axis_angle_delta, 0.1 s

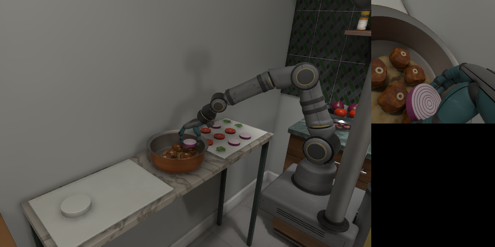R 508 208 79, 1 0 -100, 91 41 1, 55, tips 12 5 105, 17 73 105, 3 72 105. Base. Camera -152 936 586, 63 -67 -40, -72 -69 2

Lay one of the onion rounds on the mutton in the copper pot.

position: 0.0 0.0 -2.5; rotation: 0.32 -0.94 0.08 0.1; gripper: 4.0; thumb: 0.0 0.3 0.0; index: 0.1 -0.3 0.0; middle: 0.0 -0.1 0.0
base: 0.0 0.0 0.0
